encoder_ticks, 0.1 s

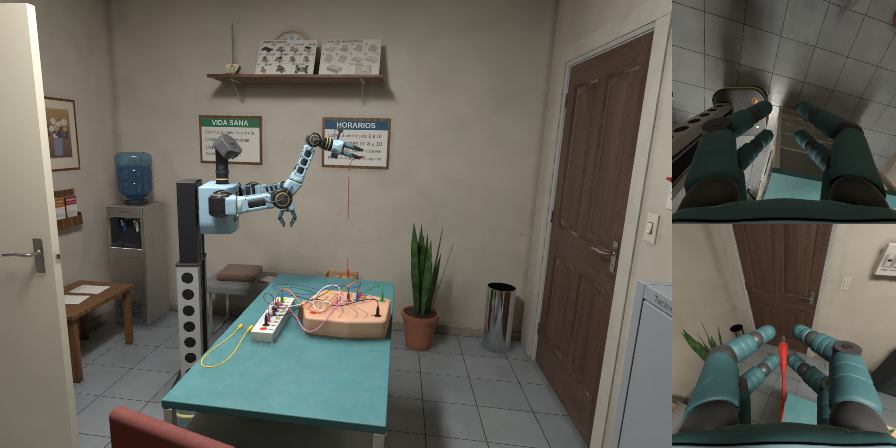R joints 90 -8 -2 66 -3 -81 93, 701 -144 634, 96 8 -25, 8 -100 0, 17, tips 18 -16 131, 19 17 131, -19 10 131, -19 -12 131. L joints 60 78 -52 128 87 -104 -133, 372 319 206, 0 10 -100, 100 -1 0, 24, tips 19 20 131, 19 -20 131, -19 -20 131, -19 21 132. Torso joints 726. Base. Camera 372 -2173 693, 11 98 -19, 99 -11 2
3074,1951,2024,2803,2012,1126,3111,17,18,-16,131,19,17,131,-19,10,131,-19,-12,131,2736,2936,1455,3504,3034,859,531,24,19,20,131,19,-20,131,-19,-20,131,-19,21,132,726,0,0,2048

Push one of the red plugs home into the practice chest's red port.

3074,1951,2024,2803,2012,1126,3111,17,18,-16,131,19,17,131,-19,-3,125,-20,3,125,2736,2936,1455,3504,3034,860,531,24,19,20,131,19,-20,131,-19,-20,131,-19,20,132,726,0,0,2048
